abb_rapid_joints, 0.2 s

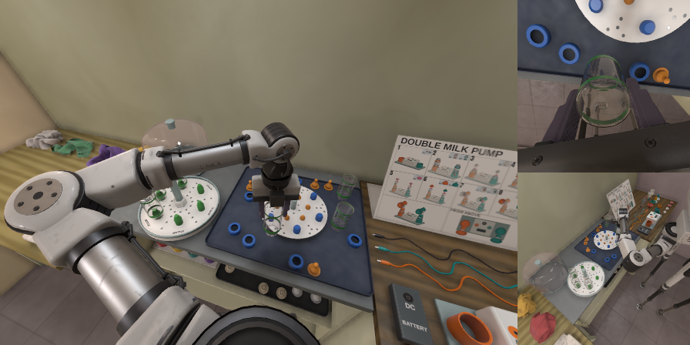R joints -60 103 76 132 -109 -92 -75, 575 -51 196, 0 0 -100, 3 -100 0, 52. Torso joints 687. Base. Camera 254 -2 626, 75 -2 -66, -3 -100 0
MoveAbsJ [-60.1,102.7,75.6,132.0,-109.3,-91.7,-75.4], vmax, fine, tool0;
g_MoveTo 51.6;
Set_torso [687.4];
Set_base [0.0,0.0,0.0];

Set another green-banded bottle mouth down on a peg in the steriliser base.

MoveAbsJ [-67.3,100.9,75.0,129.9,-108.1,-94.4,-66.2], vmax, fine, tool0;
g_MoveTo 44.8;
